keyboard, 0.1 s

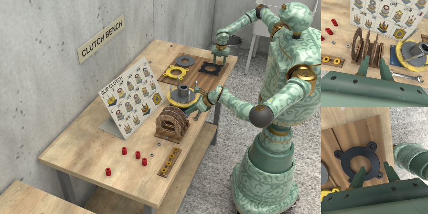R 390 1213 1953, 0 100 0, 92 0 -40, 53. L 144 1116 1349, -65 70 29, 42 0 91, 30. Base. Camera 1273, 0 63 78, 100 1 0

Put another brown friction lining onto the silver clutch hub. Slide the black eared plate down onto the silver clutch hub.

R> s1
